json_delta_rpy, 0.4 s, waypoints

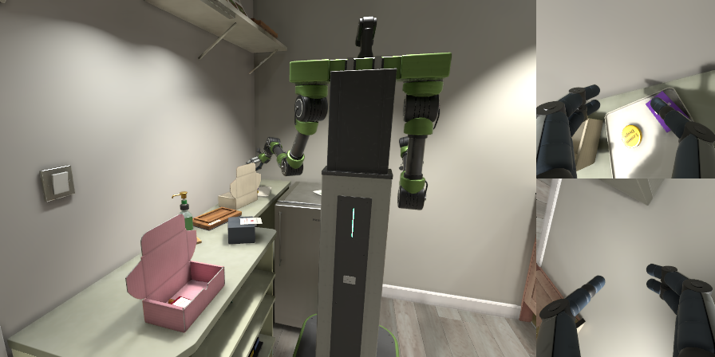R 527 -268 210, 87 -1 -49, 40 61 68, 57, tips 0 -37 145, 12 36 146, -12 37 146. L 532 700 153, -27 74 -62, 86 -11 -51, 70, tips 0 44 145, 12 -43 147, -12 -43 147. Base. Camera -1287 -42 540, 92 31 -23, 32 -95 0

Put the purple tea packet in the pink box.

{"right": {"position": {"x": 0.1, "y": 0.2, "z": 0.0}, "rotation": {"roll": -0.1, "pitch": -0.1, "yaw": 0.1}, "thumb": {"thumb_x": 0.0, "thumb_y": -0.2, "thumb_z": 0.0}, "index": {"index_x": 0.0, "index_y": 0.3, "index_z": 0.0}, "middle": {"middle_x": 0.0, "middle_y": 0.3, "middle_z": 0.0}}, "left": {"position": {"x": 23.3, "y": 5.7, "z": -47.4}, "rotation": {"roll": -25.8, "pitch": -17.7, "yaw": 33.5}, "thumb": {"thumb_x": 0.0, "thumb_y": 0.2, "thumb_z": 0.0}, "index": {"index_x": 0.0, "index_y": -0.3, "index_z": 0.0}, "middle": {"middle_x": 0.0, "middle_y": -0.3, "middle_z": 0.0}}, "base": {"forward": 0.2, "left": 0.0, "turn_left": 0.0}}
